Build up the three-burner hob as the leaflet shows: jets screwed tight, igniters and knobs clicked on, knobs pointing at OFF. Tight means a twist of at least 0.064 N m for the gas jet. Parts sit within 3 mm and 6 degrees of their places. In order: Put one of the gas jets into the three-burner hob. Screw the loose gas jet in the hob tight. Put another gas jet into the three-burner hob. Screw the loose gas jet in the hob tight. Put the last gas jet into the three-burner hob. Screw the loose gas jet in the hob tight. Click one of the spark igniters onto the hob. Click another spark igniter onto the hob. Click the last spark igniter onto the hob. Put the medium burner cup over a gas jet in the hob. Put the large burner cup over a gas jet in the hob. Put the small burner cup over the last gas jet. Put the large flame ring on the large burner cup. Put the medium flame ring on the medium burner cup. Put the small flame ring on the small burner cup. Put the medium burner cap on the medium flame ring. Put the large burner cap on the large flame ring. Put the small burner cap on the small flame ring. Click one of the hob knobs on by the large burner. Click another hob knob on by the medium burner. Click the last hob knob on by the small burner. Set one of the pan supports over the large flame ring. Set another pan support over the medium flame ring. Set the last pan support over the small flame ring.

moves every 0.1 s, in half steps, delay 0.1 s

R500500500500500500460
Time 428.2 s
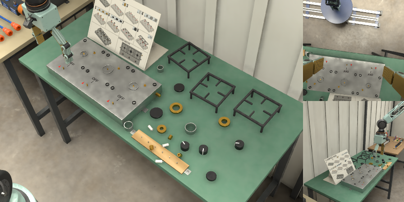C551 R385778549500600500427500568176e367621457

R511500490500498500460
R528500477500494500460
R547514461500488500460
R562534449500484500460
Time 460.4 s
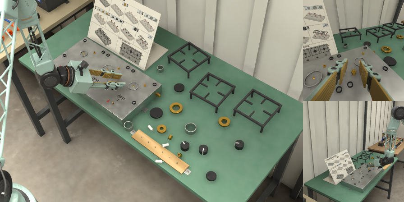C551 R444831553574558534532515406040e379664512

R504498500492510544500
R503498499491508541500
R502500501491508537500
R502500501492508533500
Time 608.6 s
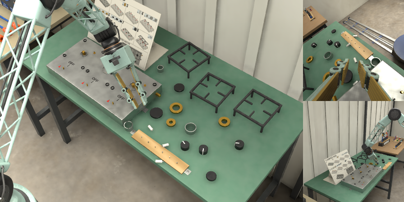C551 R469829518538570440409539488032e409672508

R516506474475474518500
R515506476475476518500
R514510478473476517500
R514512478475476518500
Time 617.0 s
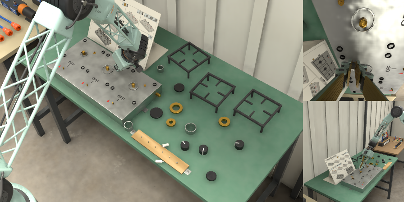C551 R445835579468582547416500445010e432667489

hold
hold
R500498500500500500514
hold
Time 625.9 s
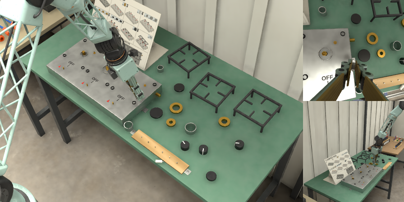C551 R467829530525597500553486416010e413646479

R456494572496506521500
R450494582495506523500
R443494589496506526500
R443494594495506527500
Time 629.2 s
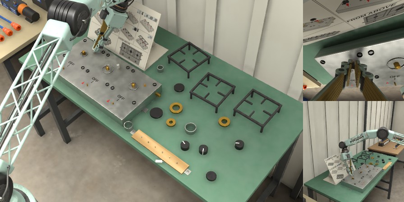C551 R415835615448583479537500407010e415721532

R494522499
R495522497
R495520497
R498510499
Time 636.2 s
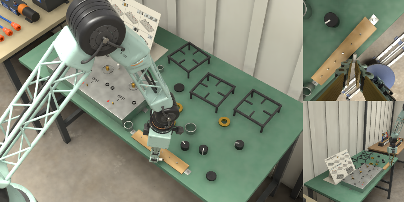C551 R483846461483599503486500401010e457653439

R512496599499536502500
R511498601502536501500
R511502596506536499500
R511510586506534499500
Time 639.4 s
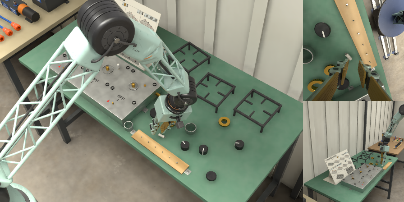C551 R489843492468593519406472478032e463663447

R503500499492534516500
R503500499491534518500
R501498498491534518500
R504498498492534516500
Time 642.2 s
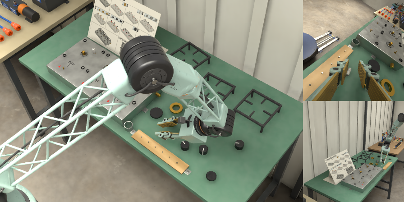C551 R493842489435564540531475592032e487688435

R501500498481522523500
R503504499482520522500
R506516499488514516500
R508524495495508509500
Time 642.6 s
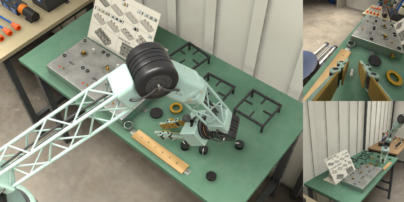C551 R493842489431559542549496587032e490693434

R507520497
hold
hold
R499512502500500500489
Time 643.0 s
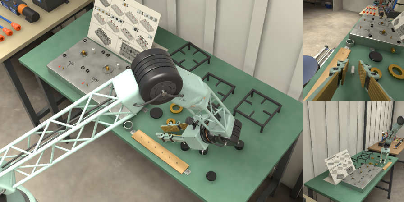C551 R494845488430557543552500585032e493697433

R499522502
R501526503
R500518500
R500510500
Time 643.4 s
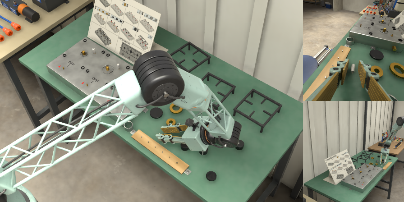C551 R494849489430557543552500585032e494701434

hold
hold
R500500500500500500479
hold
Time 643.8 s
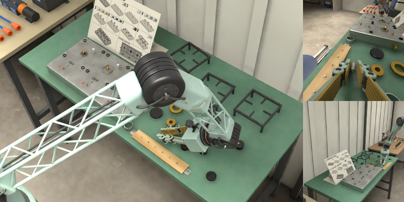C551 R494850489430557543552500585021e495701434

hold
hold
hold
hold
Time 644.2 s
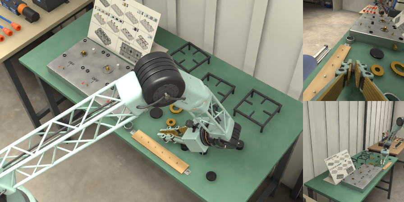C551 R494850489430557543552500585010e495701434

R497476505
R495454511499500497500
R490452524493498484500
R485468540487498471500
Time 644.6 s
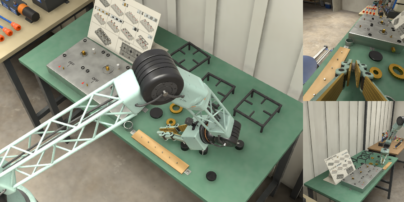C551 R494846490430557543552500585010e493697434

R479480553484498465500
R480482556486498461500
R482484557486498461500
R480484556485498463500
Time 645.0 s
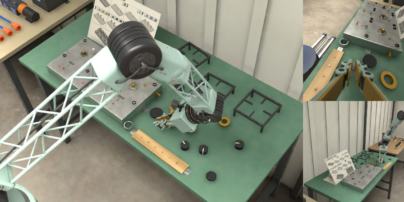C551 R490840500445575537551495586010e477678443

R480484556484498462500
R479484557484496462500
R480484556482496463500
R480486556482498463500
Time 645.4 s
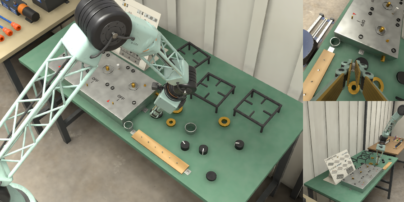C551 R486837512467591527547491588010e458662455

R479486557482498463500
R478484555482496463500
R480486551485496467500
R482488545487498471500
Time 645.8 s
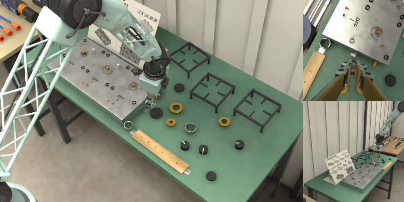C551 R481834524492599514543490590010e439653467

R485490540486498473500
R485490540485498474500
R485490540485498474500
R486490543485498474500
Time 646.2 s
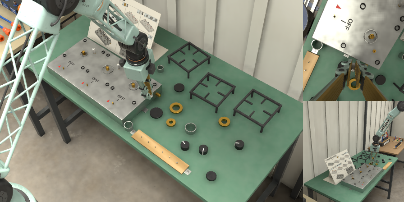C551 R478831533511599505539491592010e425651476

R485490544484498472500
R482488548481498470500
R482488552479498466500
R482488552478498463500
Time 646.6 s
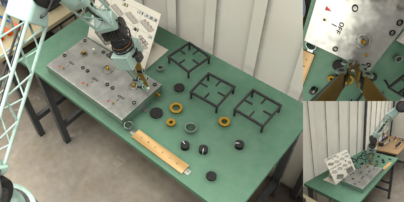C551 R474829543530595495536494593010e413653488

R483494551480496464500
R486506543481498470500
R492524528488500481500
R497534512
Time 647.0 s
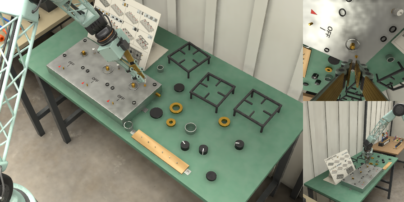C551 R470828554551584482533500594010e400662503

R500524500501498498500
hold
hold
hold
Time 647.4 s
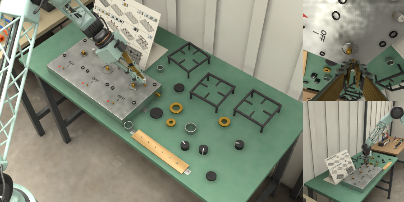C551 R469832556554582481533500595010e399667508

hold
R500508500
R500514500501500503500
R500518500
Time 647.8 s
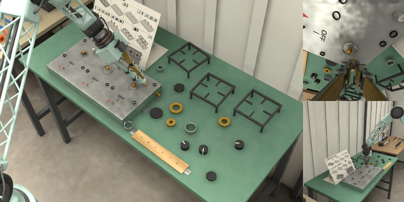C551 R469833556554582481533500594010e399667508

R501514498
R500508500
R500502500
hold
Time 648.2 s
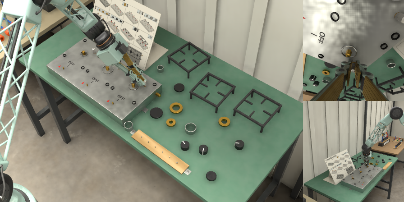C551 R469835556553583482533500594010e400668509

hold
R503508499
R504512498
R504518498
R506522499
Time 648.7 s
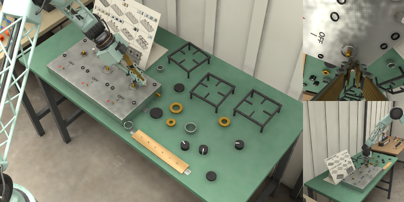C551 R469835556553583482533500594010e400668509

hold
R507518497
R504508498
R500498500
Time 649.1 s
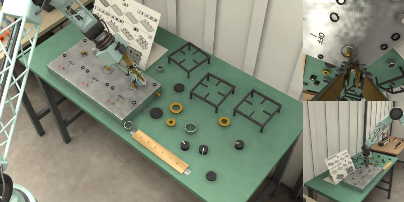C551 R469836556554582481533500594010e400669509

R500496500
hold
hold
R500496500498500499514
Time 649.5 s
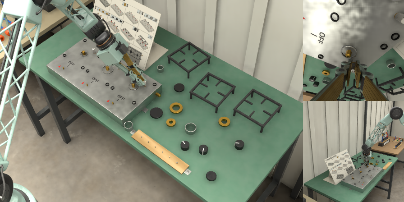C551 R469836556553583482533500594010e400668508

hold
R500496500501500498500
hold
R500502500
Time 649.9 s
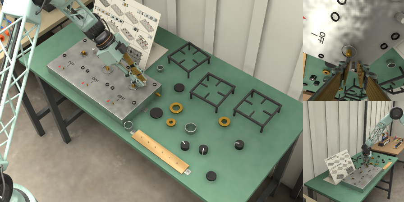C551 R469835556553583481533500594024e400668509

hold
R498486499
R499456497
R494442480504502505540
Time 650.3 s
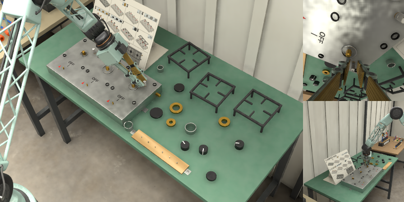C551 R469834556553583482533500594024e400667508

R486452449509508512500
R480476425514514520500
R478500414518518525500
R475514410518520528500
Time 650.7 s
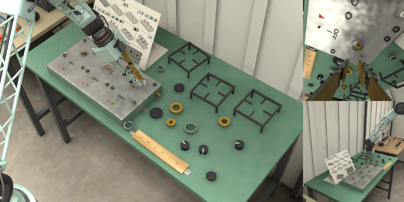C551 R467825546547587484537496593037e400655496

R475520407517522529500
R475518407516522531500
R476520408515522533500
R477518411512522533500
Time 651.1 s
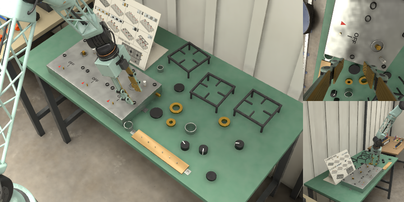C551 R461828527528596492551492585064e407646482

R477518415511520532500
R480520425508518529500
R486526442506514520500
R491530461502510515500
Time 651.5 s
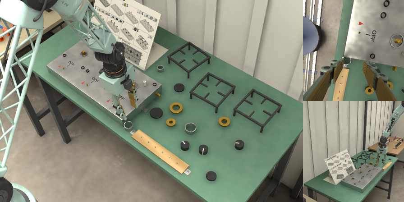C551 R456832509507600499564497577064e417642469

R495518481501506510500
R499504494
hold
hold
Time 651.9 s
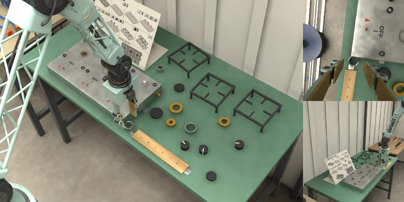C551 R455836504500600501568500573064e423643467

R500524500498502499491
R499544502498506499500
R501554503500506500500
R500544500500504500500
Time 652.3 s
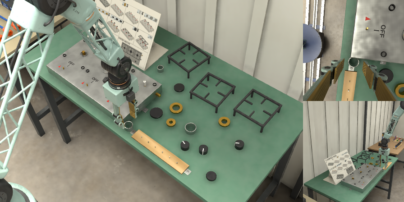C551 R455840504500600500569500572057e425647470

R500536500
R499530502
R498516499
hold
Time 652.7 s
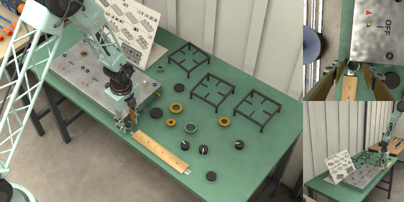C551 R455849505500600499571500571055e429653475

hold
R500498500500502500460
R502500501500502500460
R502500501500500500460
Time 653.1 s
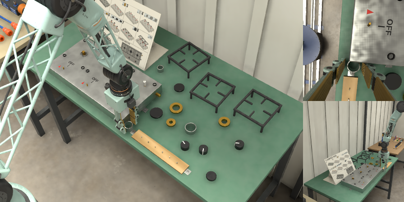C551 R455849504500600500571500570055e429653476

R500500500500500500460
R500500500500500500490
R500500500500500500490
R500500500500500500490
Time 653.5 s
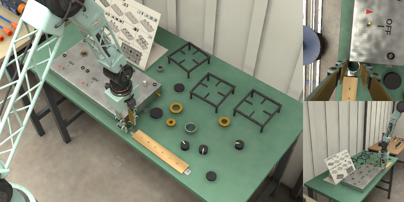C551 R455849504500600500571500570039e429653476

hold
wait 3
R500480500
R500460500
R498446499
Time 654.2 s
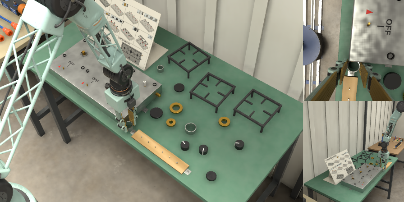C551 R455848505500600500571500570039e428652475

R502448501
R500450500
R501452506
R504466535502500504500
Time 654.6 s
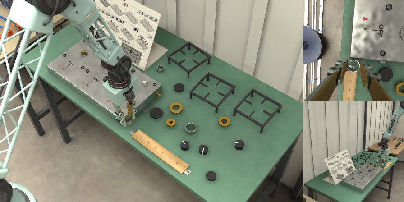C551 R455836504500600500571500570039e423644468

R509480569504500505500
R514490593506498506500
R516490601507500507500
R514488603510500506500
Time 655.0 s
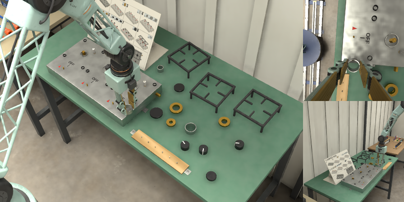C551 R456831517497600501571501571039e421644470

R513490604510500506500
R515490603511500505500
R514490600511500505500
R512496584510500504500
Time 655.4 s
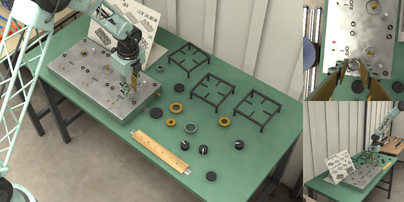C551 R459828539493600505571502571039e422650478

R509502562508500502500
R507512535508500502500
R503520511
R502524501
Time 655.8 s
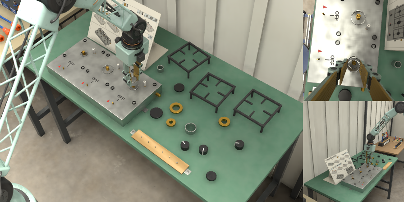C551 R461829553490599508570501571039e423656484

R501522498
R501514498
hold
hold
